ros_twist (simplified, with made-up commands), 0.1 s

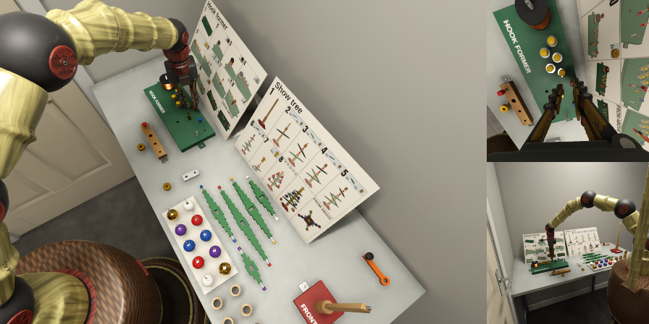R 662 333 85, 1 0 -100, 91 -42 1, 22. Base. Camera 350 -272 877, 32 33 -89, 73 -69 1

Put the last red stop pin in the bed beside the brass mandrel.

twist: {linear: {x: -0.165, y: 0.060, z: 0.028}, angular: {x: -0.03, y: 0.01, z: 0.11}}
gripper: {position: 0.028}
cmd_vel: {linear: {x: 0.000, y: 0.000}, angular: {z: 0.00}}
